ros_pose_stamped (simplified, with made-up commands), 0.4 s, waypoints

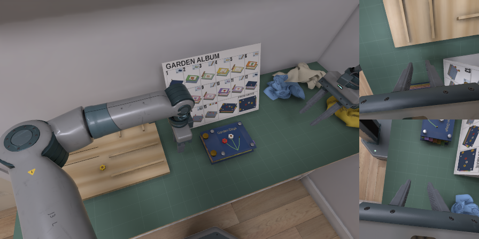R 469 -465 939, 0 26 -97, 100 0 0, 50. L 543 31 872, 0 -1 -100, 100 -1 0, 38. Base. Camera 223 143 1522, 54 -19 -82, -32 -95 1
right_pose: {position: {x: 0.4694, y: -0.4650, z: 0.9391}, orientation: {x: -0.701, y: -0.701, z: -0.092, w: 0.092}}
right_gripper: {position: 0.0498}
left_pose: {position: {x: 0.5434, y: 0.0310, z: 0.8724}, orientation: {x: 0.710, y: 0.704, z: -0.003, w: 0.006}}
left_gripper: {position: 0.0378}
base: {forward: 0.0000, left: 0.0000, turn_left: 0.000}

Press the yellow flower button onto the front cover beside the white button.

right_pose: {position: {x: 0.4693, y: -0.4648, z: 0.9390}, orientation: {x: -0.701, y: -0.701, z: -0.091, w: 0.092}}
left_pose: {position: {x: 0.5547, y: 0.1942, z: 0.8692}, orientation: {x: 0.710, y: 0.704, z: -0.003, w: 0.001}}
